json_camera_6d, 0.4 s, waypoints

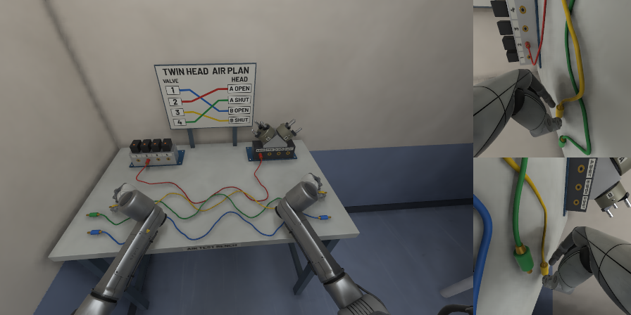R 352 143 786, 81 37 46, -15 -63 76, 12, tips 15 31 134, 17 70 136, 7 47 80, -11 44 71. L -474 185 735, -82 48 33, 6 64 -77, 11, tips 15 -31 134, 16 -70 135, 7 -47 80, -11 -43 71. Base. Camera 1483, 0 -77 -64
{"right": {"position": [0.352, 0.143, 0.786], "rotation": [-0.570, 0.683, 0.456, -0.145, -0.631, 0.762], "gripper": 0.012, "thumb": [0.015, 0.031, 0.134], "index": [0.017, 0.070, 0.136], "middle": [0.007, 0.047, 0.080], "ring": [-0.011, 0.044, 0.071]}, "left": {"position": [-0.474, 0.185, 0.735], "rotation": [0.576, 0.608, 0.546, 0.060, 0.635, -0.770], "gripper": 0.011, "thumb": [0.015, -0.031, 0.134], "index": [0.016, -0.070, 0.135], "middle": [0.007, -0.047, 0.080], "ring": [-0.011, -0.043, 0.071]}, "base": [0.000, 0.000, 0.000]}

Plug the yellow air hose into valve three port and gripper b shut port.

{"right": {"position": [0.352, 0.153, 0.794], "rotation": [-0.570, 0.684, 0.455, -0.151, -0.632, 0.761], "gripper": 0.012, "thumb": [0.015, 0.031, 0.134], "index": [0.016, 0.070, 0.136], "middle": [0.006, 0.047, 0.079], "ring": [-0.011, 0.044, 0.070]}, "left": {"position": [-0.474, 0.196, 0.743], "rotation": [0.576, 0.608, 0.546, 0.058, 0.636, -0.770], "gripper": 0.011, "thumb": [0.015, -0.031, 0.134], "index": [0.017, -0.070, 0.135], "middle": [0.007, -0.047, 0.080], "ring": [-0.011, -0.043, 0.071]}, "base": [0.000, 0.000, 0.000]}
